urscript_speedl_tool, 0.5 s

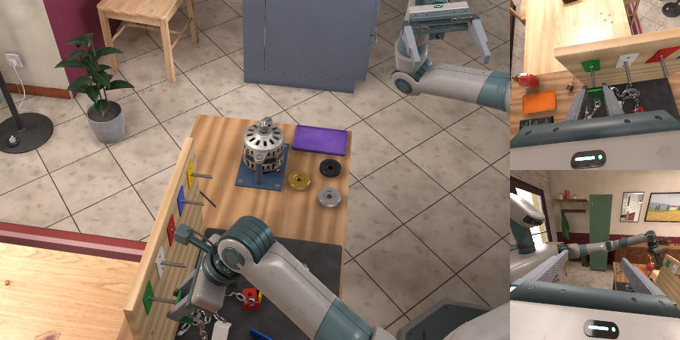R 408 664 936, -3 7 -100, -99 13 3, 128. L -145 911 506, -50 86 8, 17 0 99, 35. Base. Camera 1203, 0 73 68, 100 0 0

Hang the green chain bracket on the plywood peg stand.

speedl(in_tool([0.000, 0.000, 0.000, 0.00, 0.00, 0.00]), a=5) # right
rq_move(0) # right
speedl(in_tool([0.022, 0.001, 0.013, 0.00, 0.01, 0.00]), a=5) # left
rq_move(206) # left
set_base([0.000, 0.000, 0.000])
